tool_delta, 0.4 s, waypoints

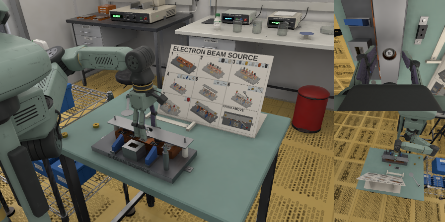R -93 512 805, 0 100 0, 54 0 84, 66. Base. Camera 595, -2 49 87, 100 5 0

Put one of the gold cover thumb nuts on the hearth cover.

R507498471500500495474
